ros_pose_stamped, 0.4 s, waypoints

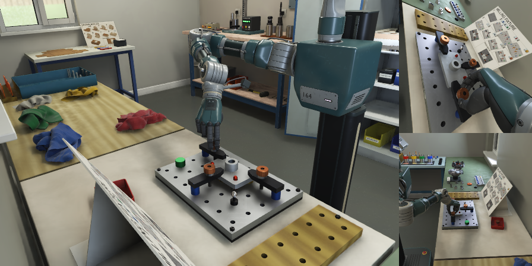R 428 -120 64, 1 -1 -100, 73 68 0, 24, tips 15 27 124, 24 66 125, 6 67 125, -10 43 56, -22 42 51. Base. Camera 966 539 484, -54 -74 -41, -80 60 -4
pose: {position: {x: 0.4280, y: -0.1196, z: 0.0643}, orientation: {x: 0.399, y: 0.917, z: -0.001, w: 0.007}}
gripper: {position: 0.0237}
thumb: {thumb_x: 0.0152, thumb_y: 0.0274, thumb_z: 0.1241}
index: {index_x: 0.0243, index_y: 0.0658, index_z: 0.1254}
middle: {middle_x: 0.0064, middle_y: 0.0666, middle_z: 0.1253}
ring: {ring_x: -0.0104, ring_y: 0.0430, ring_z: 0.0558}
little: {little_x: -0.0218, little_y: 0.0416, little_z: 0.0508}
base: {forward: 0.0000, left: 0.0000, turn_left: 0.000}

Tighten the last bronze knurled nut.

pose: {position: {x: 0.4282, y: -0.1209, z: 0.0639}, orientation: {x: 0.698, y: 0.716, z: 0.000, w: 0.006}}
gripper: {position: 0.0094}
thumb: {thumb_x: 0.0182, thumb_y: 0.0550, thumb_z: 0.1145}
index: {index_x: 0.0220, index_y: 0.0512, index_z: 0.1213}
middle: {middle_x: 0.0058, middle_y: 0.0532, middle_z: 0.1200}
ring: {ring_x: -0.0106, ring_y: 0.0433, ring_z: 0.0556}
little: {little_x: -0.0214, little_y: 0.0415, little_z: 0.0508}
base: {forward: -0.0001, left: 0.0002, turn_left: -0.001}
